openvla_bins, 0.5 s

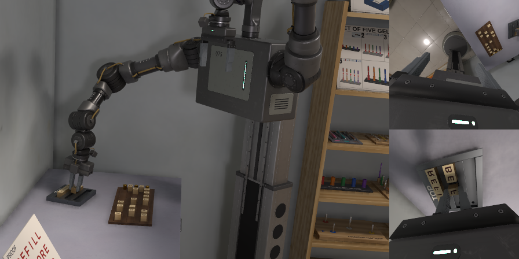R -488 236 2074, -23 93 27, 94 29 -18, 21. L 66 -204 1608, -8 97 24, -63 -24 74, 110. Camera 1562, 8 -97 -24

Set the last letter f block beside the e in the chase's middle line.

129 132 136 121 133 106 0 128 128 128 128 128 128 255
